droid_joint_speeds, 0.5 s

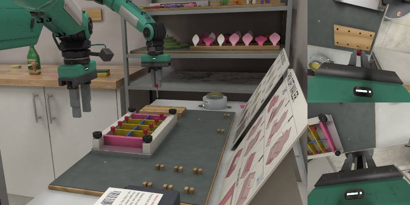R joints 88 25 -114 129 -108 72 -73, 360 -59 1000, 0 0 -100, 0 -100 0, 40. L joints 69 89 -100 117 74 -62 -58, 386 496 953, 1 -1 -100, -100 0 -1, 13. Torso joints 789. Base. Camera 800 -799 1231, -31 92 -25, 95 31 -4

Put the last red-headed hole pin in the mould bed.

[0.00, 0.00, 0.00, 0.00, 0.00, 0.00, 0.00, 0.64, 0.11, -0.28, -0.13, 0.41, -0.26, -0.18, 0.73, 0.91, 0.000, 0.000, 0.000, 0.000]
